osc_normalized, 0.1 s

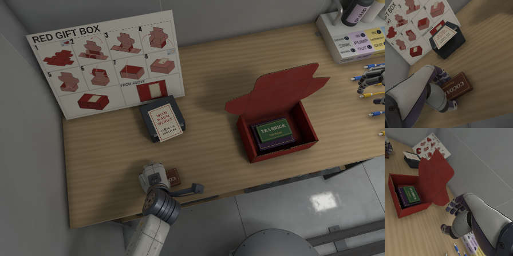R 504 -222 228, 15 12 -98, 78 60 19, 36, tips 15 21 124, 21 72 125, 3 73 125, -12 73 122, -27 75 109. L 447 388 16, 0 0 -100, -99 -12 0, 54, tips 15 -12 125, 21 -81 126, 4 -81 125, -12 -81 122, -27 -82 111. Base. Camera 251 338 921, 36 -9 -93, -23 -97 0

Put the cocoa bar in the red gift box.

[0.000, 0.000, 0.000, 0.000, 0.000, 0.000, 0.26, 0.000, 0.000, 0.000, 0.000, 0.000, 0.000, 0.000, 0.000, 0.000, 0.000, 0.000, 0.000, 0.000, 0.000, 0.000, 0.000, 0.000, 0.000, 0.000, 0.000, 0.000, 0.29, 0.000, 0.049, 0.000, 0.000, -0.043, 0.000, 0.000, -0.048, 0.001, 0.000, -0.021, 0.000, 0.000, 0.000, 0.000, 0.000, 0.000, 0.000]
